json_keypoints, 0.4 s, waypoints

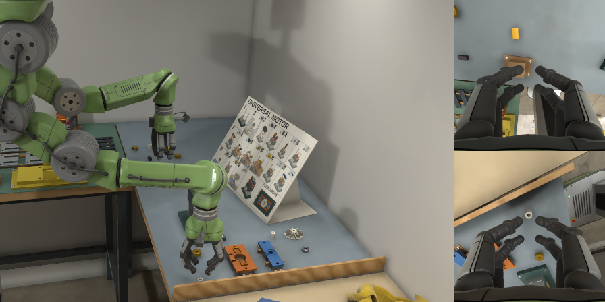R 461 -279 850, -1 1 -100, -93 38 1, 20, tips 18 -18 147, 18 18 146, -18 18 146, -18 -18 146. L 469 268 910, 0 0 -100, 10 -99 0, 19, tips 18 17 146, 18 -17 146, -18 -17 146, -18 17 147. Base. Camera 123 -1384 1703, 30 86 -42, 95 -30 7
{"right": {"points": [462.1, -279.5, 969.9, 479.7, -286.2, 849.7, 442.6, -271.0, 850.1], "thumb": [18.3, -17.9, 146.7], "index": [18.4, 18.2, 146.4], "middle": [-18.4, 18.0, 146.4], "ring": [-18.4, -17.8, 146.4]}, "left": {"points": [468.9, 268.7, 1029.9, 470.7, 249.3, 909.9, 466.7, 287.7, 909.9], "thumb": [18.1, 17.3, 146.4], "index": [18.4, -17.3, 146.1], "middle": [-18.4, -17.2, 146.3], "ring": [-18.4, 17.2, 146.7]}, "base": [0.0, 0.0, 0.000]}

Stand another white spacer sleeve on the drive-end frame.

{"right": {"points": [460.2, -279.6, 940.9, 479.3, -287.3, 821.0, 441.9, -272.5, 820.8], "thumb": [18.3, -18.5, 146.7], "index": [18.4, 17.4, 146.5], "middle": [-18.4, 17.3, 146.3], "ring": [-18.4, -17.9, 146.3]}, "left": {"points": [469.0, 268.9, 1029.8, 470.7, 249.5, 909.8, 466.8, 287.7, 909.8], "thumb": [18.1, 16.8, 146.7], "index": [18.4, -17.2, 146.2], "middle": [-18.4, -17.5, 146.4], "ring": [-18.4, 17.5, 146.8]}}
